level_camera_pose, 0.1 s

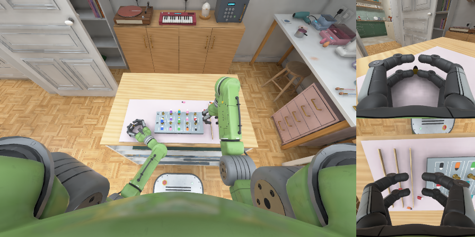R 195 632 333, 0 100 -8, -100 0 2, 23, tips 19 -20 131, 18 19 130, -18 20 130, -18 -20 130. L -284 706 352, -73 9 68, 68 0 73, 6, tips 18 12 130, 18 -10 129, -18 -11 130, -18 11 131. Base. Camera 744, 0 87 48, 100 0 0
R549658333500600492400500502023t500500500i500500500m500500500r500500500 L429676338427509568568500573006t500500500i500500500m500500500r500500500 B500500500

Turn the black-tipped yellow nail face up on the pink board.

Rt500499500 L429677338427511568568500573005m500503499r500497498
